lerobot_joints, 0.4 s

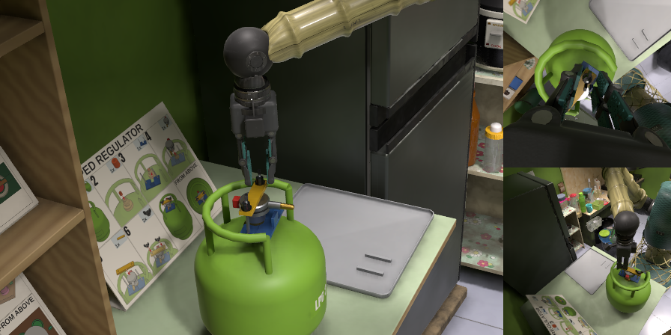R joints 143 14 46 87 145 76 107, 751 -7 356, -1 1 -100, -89 -46 0, 27. Torso joints 492. Camera 130 1133 1167, 41 -74 -53, -89 -45 -7
{"j1.pos": 143.0, "j2.pos": 14.2, "j3.pos": 45.6, "j4.pos": 86.6, "j5.pos": 145.0, "j6.pos": 76.3, "j7.pos": 106.8, "grip.pos": 24, "t1.pos": 491.9}

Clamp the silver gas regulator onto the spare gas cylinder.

{"j1.pos": 143.3, "j2.pos": 14.1, "j3.pos": 45.4, "j4.pos": 86.2, "j5.pos": 145.3, "j6.pos": 76.7, "j7.pos": 107.5, "grip.pos": 24, "t1.pos": 492.0}
